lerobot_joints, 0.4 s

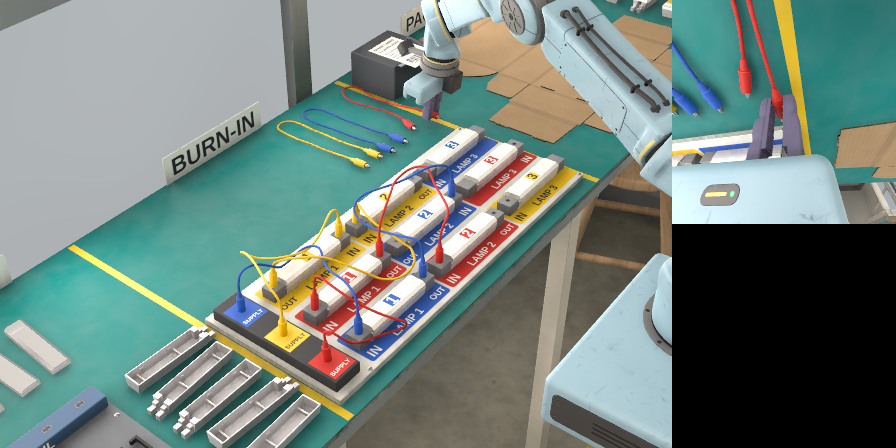R joints 19 64 -12 60 2 60 130, 697 -271 831, 12 0 -99, 0 -100 0, 10. Torso joints 517. Base. Camera -181 1002 1750, 53 -59 -61, -77 -64 -4
{"j1.pos": 18.6, "j2.pos": 64.5, "j3.pos": -12.0, "j4.pos": 60.1, "j5.pos": 1.8, "j6.pos": 59.6, "j7.pos": 130.4, "grip.pos": 14, "t1.pos": 516.5, "forward.pos": 0.0, "left.pos": 0.0, "turn_left.pos": 0.0}

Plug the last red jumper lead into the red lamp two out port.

{"j1.pos": 20.8, "j2.pos": 62.9, "j3.pos": -7.1, "j4.pos": 63.0, "j5.pos": -1.5, "j6.pos": 58.8, "j7.pos": 114.8, "grip.pos": 0, "t1.pos": 516.5, "forward.pos": 0.0, "left.pos": 0.0, "turn_left.pos": 0.0}
